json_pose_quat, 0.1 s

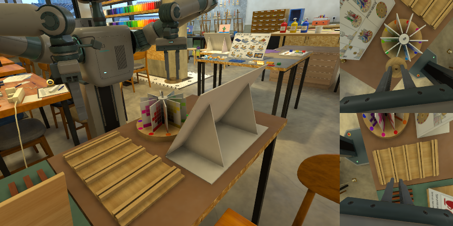R 515 -359 189, 0 0 -100, 95 -32 0, 18. L 482 78 202, -1 1 -100, -72 -70 0, 30. Base. Camera 1090 -546 431, -65 63 -43, 71 70 -6
{"right": {"position": [0.515, -0.359, 0.189], "rotation": [0.002, 0.813, 0.582, 0.000], "gripper": 0.018}, "left": {"position": [0.482, 0.078, 0.202], "rotation": [0.002, -0.921, 0.389, 0.005], "gripper": 0.030}, "base": [0.000, 0.000, 0.000]}

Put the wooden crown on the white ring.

{"left": {"position": [0.507, 0.007, 0.219], "rotation": [0.001, -0.921, 0.389, 0.002], "gripper": 0.000}}
